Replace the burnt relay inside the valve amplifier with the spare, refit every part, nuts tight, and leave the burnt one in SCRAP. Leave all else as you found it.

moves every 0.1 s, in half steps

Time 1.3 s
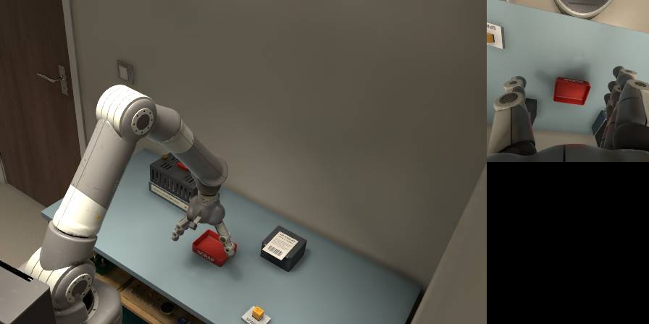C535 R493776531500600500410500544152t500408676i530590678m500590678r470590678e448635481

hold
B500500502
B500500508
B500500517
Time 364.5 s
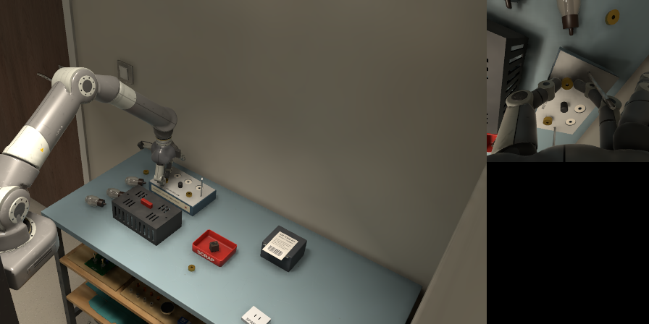C535 R448796634502600507525493597021t500476675i530625657m500521677r470624658e392670571

Rt500509497i500493506m500487495r500493506
Rt500510497i500493506m500487495r500492506
R502500500500506500500t500510497i500492506m500487496r500492506
R500500500500534500500t500510497i500492506r500492506
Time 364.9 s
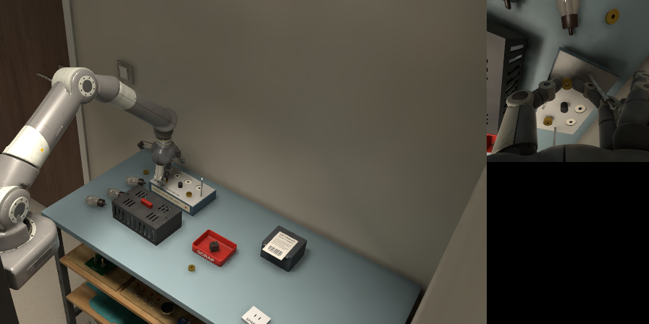C535 R448796634502600507527493596016t500478675i530617664m500517676r470615664e392670571

R500500500500564500500t500510497i500492506r500492505e463510519
R500500500500588500500i500492505m500487495r500492505
R500500502500604500500t500510497i500493505m500486495r500492505
R500502500500610500500i500495503r500492505
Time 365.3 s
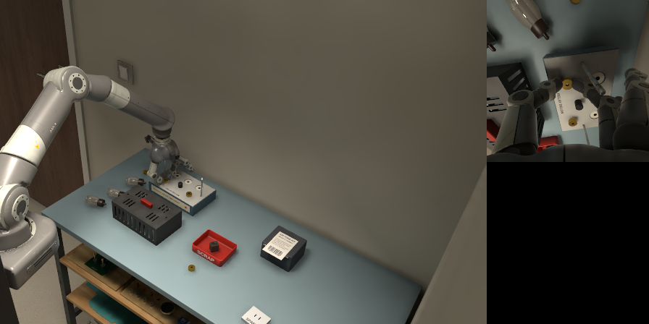C535 R448796635505600504578493562016t500478675i530607671m500518677r470606671e383673576

R500502500500608498500i500496502r500492504
R500500500498608498500t500510497i500499500r500493503
R500500500500610500500i500498501r500494502
R500502500500610500500i500496502e471546520
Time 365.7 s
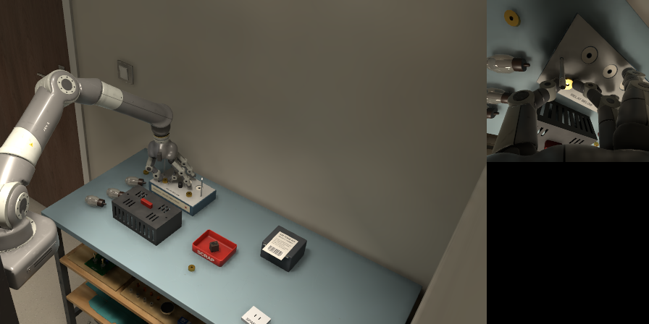C535 R449796635507600499598493482016t500479675i530604672m500518677r470596675e375681581

R498502498500606500500
R498502500500594500500
R498502500500576500500i500497501r500500501
R498502500500544500500
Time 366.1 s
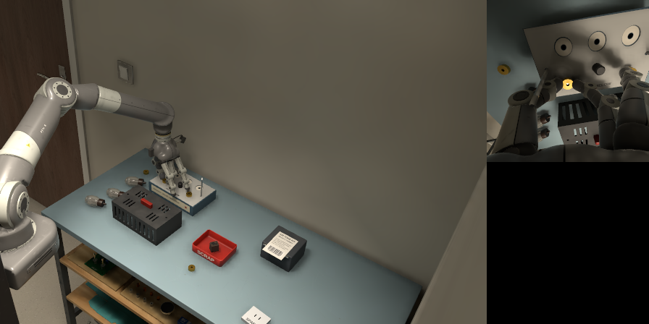C535 R449796634505600494563493422016t500479675i530599675m500518677r470595676e371690585

Rt500509497i500497501m500486495
Rt500508497i500497501m500487495
hold
Rt500506498m500490497
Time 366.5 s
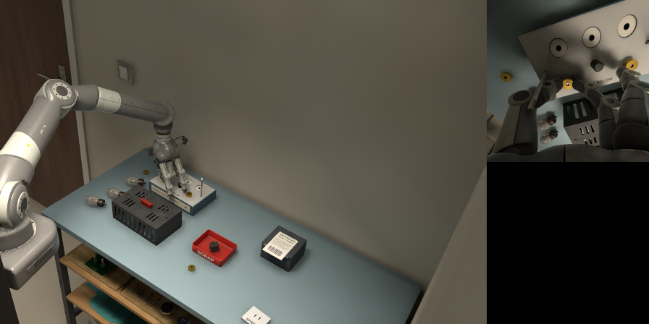C535 R449796634505600494557492418016t500479675i530595676m500518677r470595677e371690585

R496500499500494502500t500502499i500501500m500497499
R496498499500488502500t500499500m500501500
R498498498500464500500t500498500m500502500
R498500498500438500500t500496500m500502499e503478494
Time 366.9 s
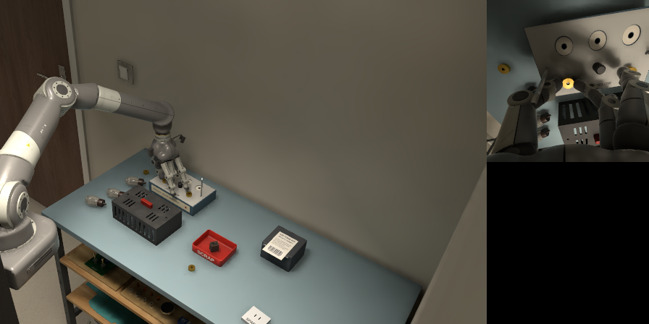C535 R448796634506600495572492431020t500477675i530596676m500521678r470595677e371689584

R500500500500418502500t500495500m500503500
R502500500500404500500
R500500500502400500500m500502500
R498500498500400500500i500509495r500510495
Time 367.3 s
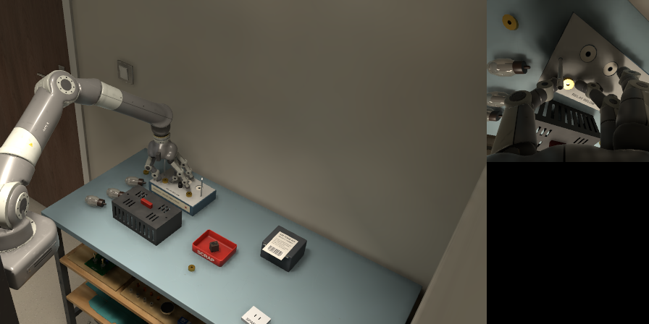C535 R448796634507600500600493496027t500473675i530597676m500524677r470595676e375681581

R500500498500398500500i500515492m500502500r500516491e529466480
R502500500500398500500t500499500i500516490r500517490
R500500498500398500500i500513491r500514491
R500500498500402500500t500498501
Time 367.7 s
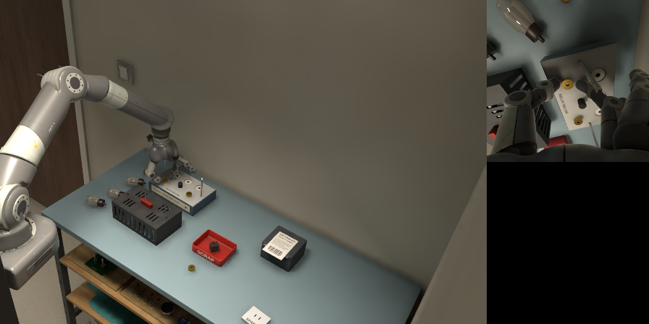C535 R448796634505600505573493568029t500473675i530615665m500525677r470615665e383673576

R502500500500414500500i500504497
R502502500500432500500i500504497r500503497
R500502500500462500500
Rr500502498
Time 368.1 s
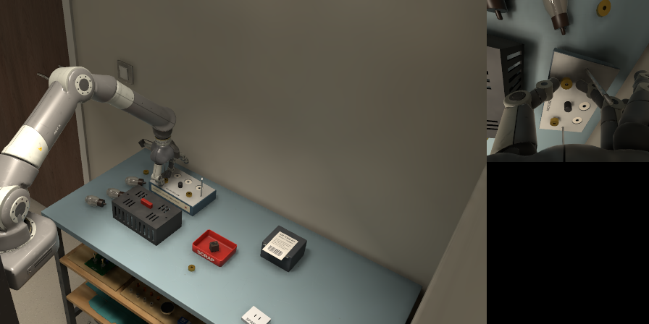C535 R448796635503600507539493592029t500472676i530619662m500525677r470618662e390670572

hold
hold
Rt500504500i500505495m500496500r500506495
hold
R500502500500500500500t500505500m500496501
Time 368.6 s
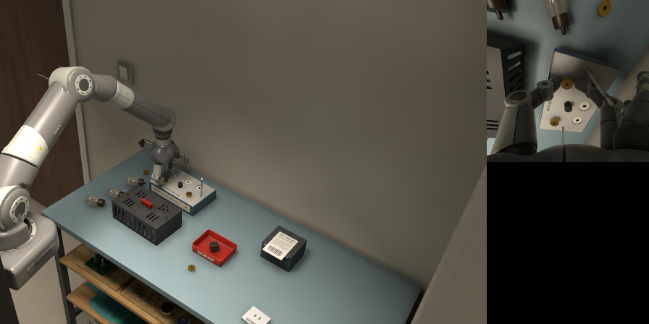C535 R448796634503600507539493592025t500474676i530622658m500523677r470623658e390670572

Rt500501500i500502499m500500501
Rt500503499i500500501m500496499r500499501
Rt500507498i500496504m500490496r500494505
Rt500511496i500493506m500485493r500493506
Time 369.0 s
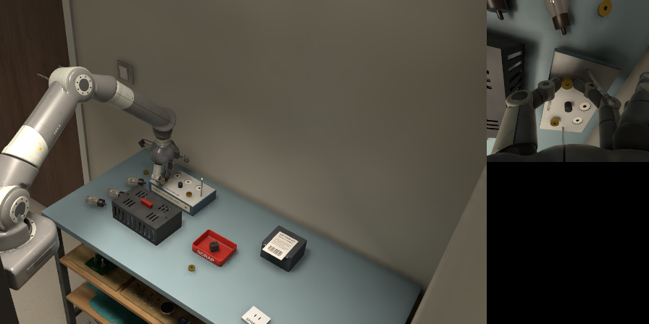C535 R448796634503600506539493592019t500476675i530624658m500519677r470622659e390670572

Ri500493506m500487495r500492506
R502500500500516500500t500511496i500492506m500487495r500492506
R502500500500546500500i500492506m500488496r500492506
R500502500500572500500i500492506r500492505
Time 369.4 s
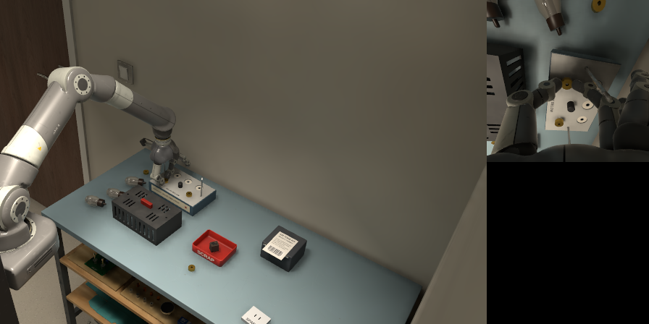C535 R448796634504600506553493584017t500477675i530614666m500517676r470613666e388671574

R500500500500590500500i500492505r500492505e454524526
R500500500500600500500i500492505m500487496r500492505
R500502500500604500500i500493504r500492505
R500502500500604500500t500510497i500493504r500492504
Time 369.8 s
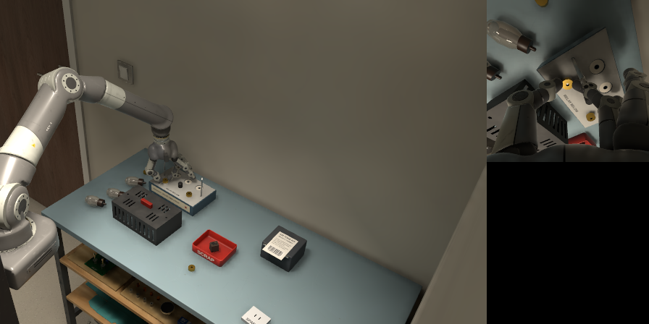C535 R448796635507600502596493526017t500478675i530605672m500518677r470603673e378677579

R500502498500602500500
R500502498500602500500i500495502m500486495r500495502
R500502498498602500500
R498502498498594500500t500508498i500497501m500488496
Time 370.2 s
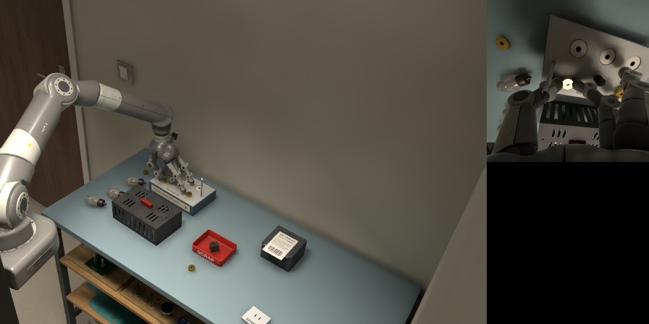C535 R449796635506600497586493450016t500479675i530598675m500518677r470596675e373685583

R498504498500580500500t500504499i500500499m500494498r500502499e486536512
R498504498500556500500t500503499i500506497m500496499r500508496
R498506500500526502500i500510495r500511494
Ri500510495r500511494
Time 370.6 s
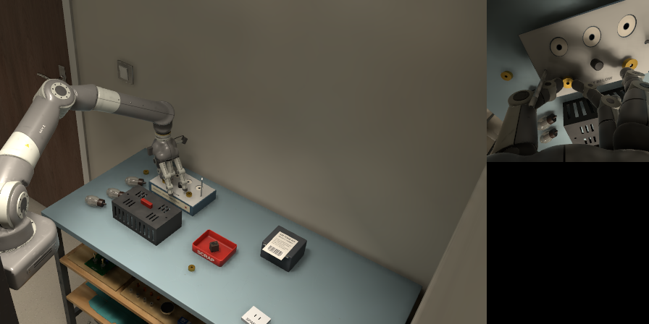C535 R448796634505600494557493418014t500480675i530603672m500517676r470602672e371691585

Ri500508496r500508496
Ri500505497r500505497
Rt500501500i500500499m500498500r500499500
Rt500500501i500496502m500499500r500496502
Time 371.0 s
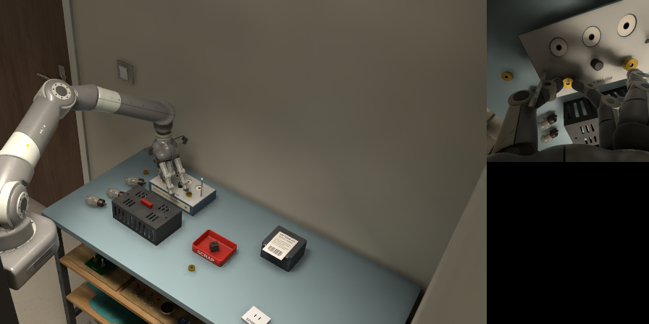C535 R449796634504600494557493418014t500480675i530609669m500517676r470609668e371691585

R498504500t500498500m500501500
Rt500497500m500503500
Rt500496500m500504500
R498504498500498500500t500491500i500505497m500509501r500505497
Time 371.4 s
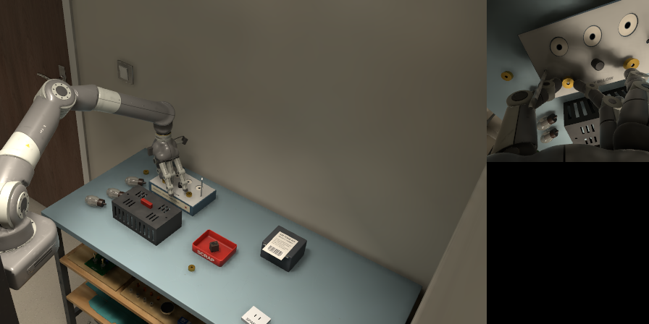C535 R448796634504600494557493418022t500476675i530607670m500521677r470607670e371691585

Rt500486500i500511492m500517501r500511493
R500500500t500486500i500514490r500513491
Rt500488501i500512491m500509501r500511492
Rt500491500m500502500r500508494
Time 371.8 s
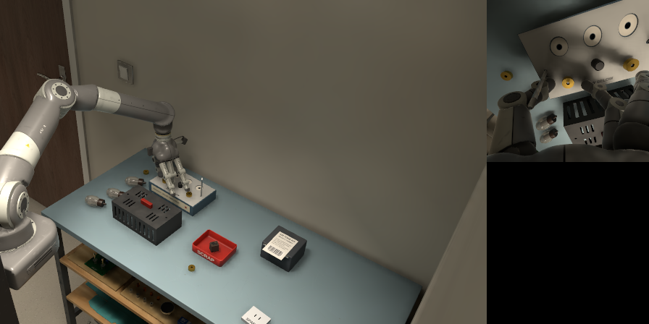C535 R448796634504600494558493419050t500463675i530621660m500536678r470621660e371691585

Rt500493500i500504497
Rt500494500i500502498r500502498
R500500500t500496501i500501499
R500498500t500498501r500502498
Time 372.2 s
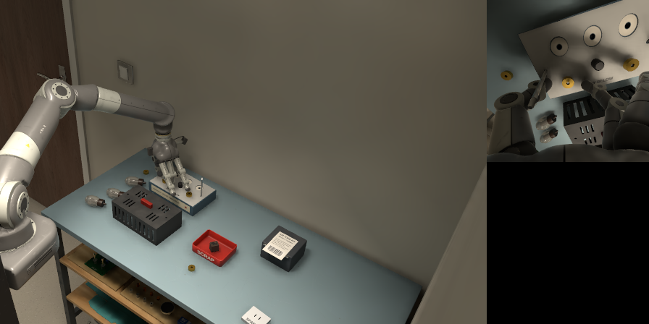C535 R448796634504600494558493419055t500457676i530624658m500536678r470622659e371690585

R500484500t500500501r500503497
R500466500t500502500
R490444497499504496500t500504500
R471428490497508490500t500504500r500504496
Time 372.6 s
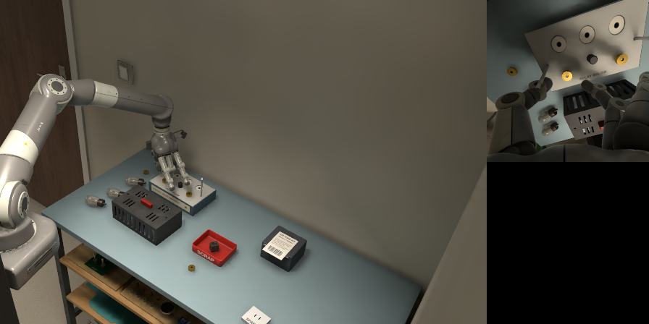C535 R447787634506600494556491418053t500459676i530624657m500536678r470622659e369686584

R450434483494514481500
R430460477494520471500
R419480473492522467500
R413494472493524465500
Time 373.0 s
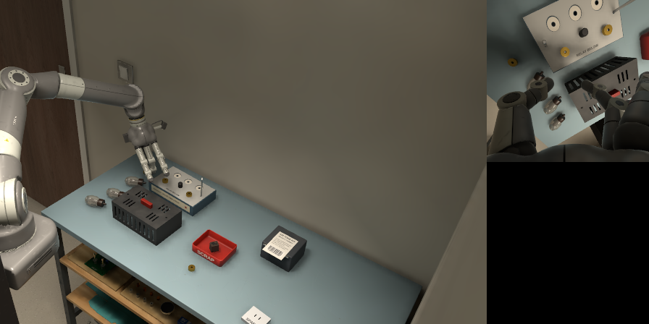C535 R432779628525596488540478411051t500461676i530624657m500536678r470622659e343681580

R413504470495526461500
R411512468495526459500
R405518467498524457500
R401524467500524456500
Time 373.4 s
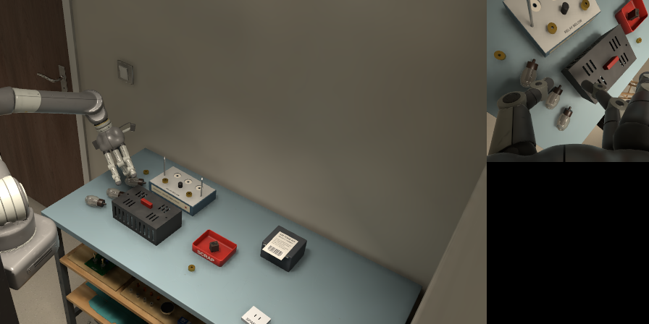C535 R413781621550584480514469406051t500461676i530624657m500536678r470622659e311695572

R396530464502526452500
R390538461505526448500
R390546459505524446500
R396550462507520448500
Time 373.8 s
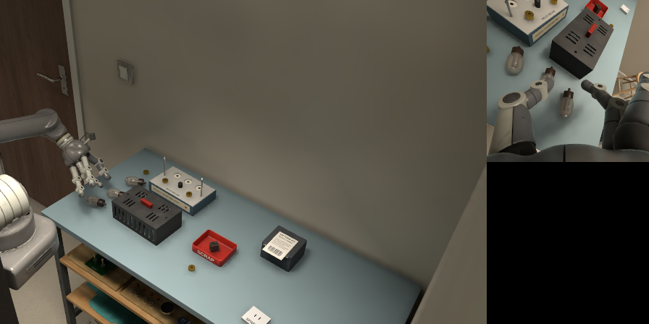C535 R389789613574562473486475404051t500461676i530624657m500536678r470622659e287724553

R421548469505516458500
R450538479503510474500
R477524489502506488500
R493510495501502496500
